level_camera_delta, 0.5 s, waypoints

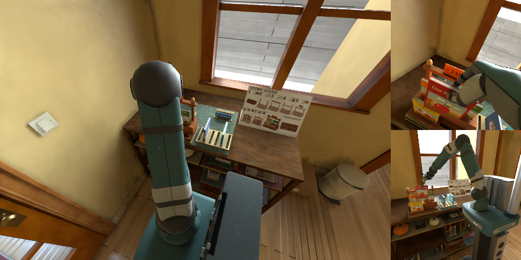R -173 516 720, -39 90 21, 34 -7 94, 3, tips 16 33 124, 16 58 126, 6 45 63. Base. Head -70 47. Camera 843, 0 73 68, 100 0 0

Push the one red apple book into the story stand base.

R499499500500500500497t500509498i501490497m500500500 B500500500
